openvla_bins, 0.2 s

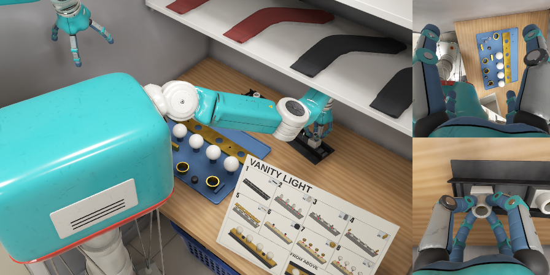R 390 -8 1500, -1 77 64, 9 -63 77, 21, tips 0 -16 123, 17 0 123, 0 18 123, -17 0 123. L -324 -258 1109, -2 36 93, 4 -93 36, 126, tips 0 73 123, 73 0 123, 0 -73 123, -73 0 123. Base. Camera 1157, 2 -68 -73

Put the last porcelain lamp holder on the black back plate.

128 131 131 128 128 128 11 128 128 128 128 128 128 128 128 128 128 128 128 128 128 128 128 128 128 255 128 128 128 128 128 128 128 128 128 128 128 128 128 128 128
